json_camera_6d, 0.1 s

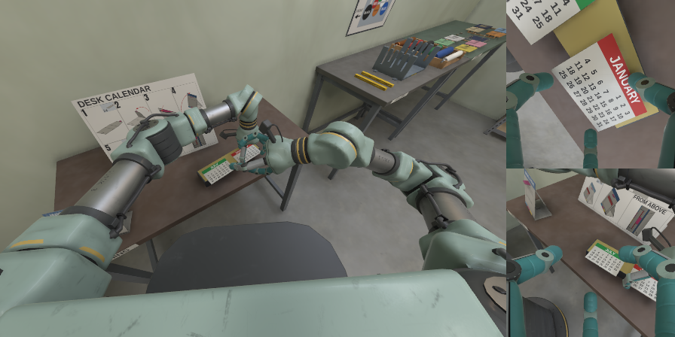R -26 -25 474, -83 9 55, 48 -41 78, 74, tips 0 -45 146, 38 22 146, -39 22 146. L -18 -61 709, -1 60 80, -65 -61 45, 95, tips 0 56 146, 48 -28 146, -48 -28 146. Base. Camera 586, 0 -60 -80
{"right": {"position": [-0.026, -0.025, 0.474], "rotation": [-0.294, -0.908, -0.298, 0.475, -0.409, 0.779], "gripper": 0.074, "thumb": [0.000, -0.045, 0.146], "index": [0.038, 0.022, 0.146], "middle": [-0.039, 0.022, 0.146]}, "left": {"position": [-0.018, -0.061, 0.709], "rotation": [-0.764, 0.515, -0.389, -0.645, -0.615, 0.453], "gripper": 0.095, "thumb": [0.000, 0.056, 0.146], "index": [0.048, -0.028, 0.146], "middle": [-0.048, -0.028, 0.146]}, "base": [0.000, 0.000, 0.000]}

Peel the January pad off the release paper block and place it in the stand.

{"right": {"position": [-0.026, -0.025, 0.474], "rotation": [-0.294, -0.908, -0.297, 0.475, -0.409, 0.779], "gripper": 0.074, "thumb": [0.000, -0.045, 0.146], "index": [0.039, 0.023, 0.146], "middle": [-0.039, 0.023, 0.146]}, "left": {"position": [-0.018, -0.061, 0.710], "rotation": [-0.764, 0.515, -0.389, -0.645, -0.615, 0.454], "gripper": 0.093, "thumb": [0.000, 0.051, 0.146], "index": [0.044, -0.026, 0.146], "middle": [-0.044, -0.025, 0.146]}, "base": [0.000, 0.000, 0.000]}
